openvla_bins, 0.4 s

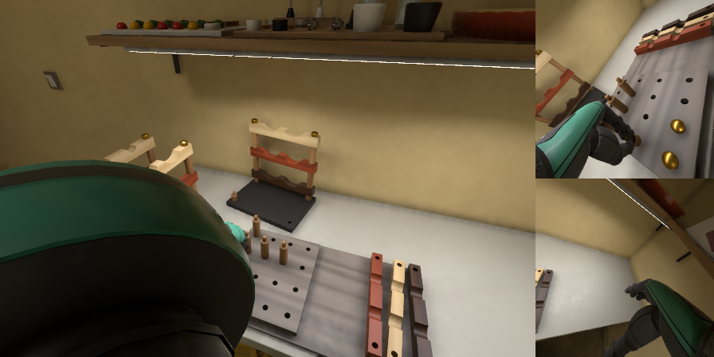R 431 106 180, 1 84 55, 82 -32 47, 96, tips 15 -12 123, 21 106 124, 4 106 125, -13 107 122, -28 104 102. L -86 217 674, 4 82 57, -85 32 -41, 5, tips 14 -33 124, 23 -51 126, 7 -54 125, -10 -40 64, -22 -40 57. Base. Head 56 33. Camera 616, -1 -84 -55

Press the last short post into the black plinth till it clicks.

128 128 128 128 128 128 255 128 128 128 128 128 128 128 128 128 128 128 128 128 128 128 128 121 123 128 128 128 0 128 129 129 128 128 128 128 128 128 128 127 126 129 127 127 128 128 128 128 128
